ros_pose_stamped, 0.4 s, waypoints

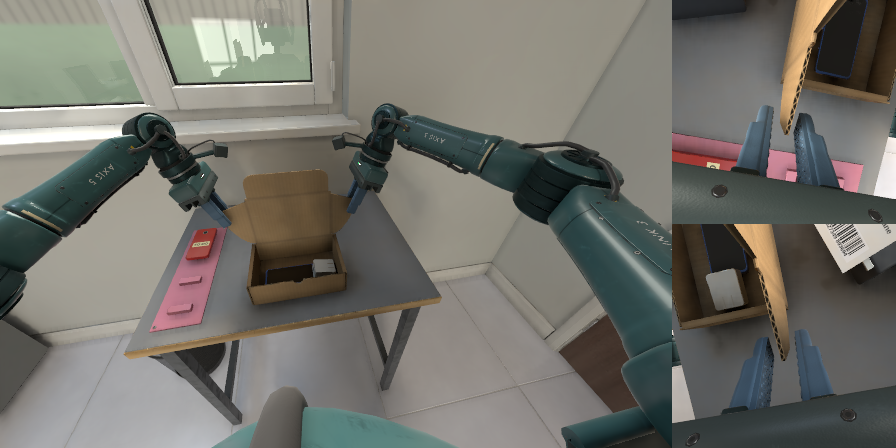R 591 -142 864, -1 37 -93, 100 2 0, 20. L 591 156 864, -1 -36 -93, -100 1 0, 20. Base. Camera 114 -16 1189, 77 -14 -62, -18 -98 0
right_pose: {position: {x: 0.5913, y: -0.1416, z: 0.8635}, orientation: {x: -0.689, y: -0.700, z: -0.131, w: 0.135}}
right_gripper: {position: 0.0200}
left_pose: {position: {x: 0.5905, y: 0.1562, z: 0.8642}, orientation: {x: 0.692, y: -0.698, z: 0.128, w: 0.131}}
left_gripper: {position: 0.0197}
base: {forward: 0.0000, left: 0.0000, turn_left: 0.000}

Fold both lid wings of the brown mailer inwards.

right_pose: {position: {x: 0.5913, y: -0.1407, z: 0.8610}, orientation: {x: -0.689, y: -0.700, z: -0.132, w: 0.135}}
right_gripper: {position: 0.0000}
left_pose: {position: {x: 0.5903, y: 0.1556, z: 0.8626}, orientation: {x: 0.692, y: -0.698, z: 0.128, w: 0.131}}
left_gripper: {position: 0.0000}
base: {forward: -0.0002, left: -0.0001, turn_left: 0.000}
